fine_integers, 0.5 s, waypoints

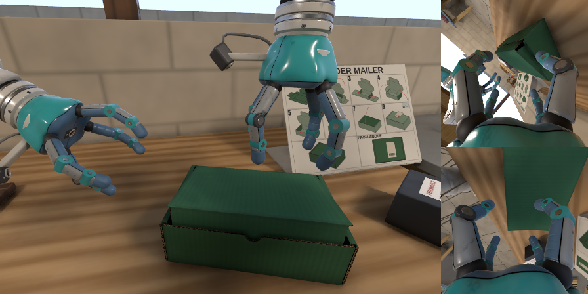R 425 -40 958, -12 2 -99, 69 -72 -10, 85, tips 0 -49 123, 49 0 123, 0 49 123, -49 0 123. L 412 182 929, 2 -84 -54, -12 53 -84, 90, tips 0 52 124, 52 0 123, 0 -52 123, -52 0 123. Base. Head 7 25. Camera 168 12 1075, 90 12 -42, 13 -99 0
42511,-4019,95768,-28547,-11482,1660,8514,0,-4934,12274,4939,0,12333,0,4919,12328,-4895,0,12314,41230,18222,92873,1706,-27127,14900,9038,0,5216,12351,5202,0,12338,0,-5162,12327,-5154,0,12308,0,0,0,1277,4370

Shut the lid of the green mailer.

42505,-4002,95747,-28549,-11480,1665,8495,0,-4940,12271,4931,0,12373,0,4902,12334,-4890,0,12306,46760,25923,84333,8456,-26773,9548,9047,0,5259,12299,5245,0,12333,0,-5161,12327,-5183,0,12307,4,6,0,1276,4391
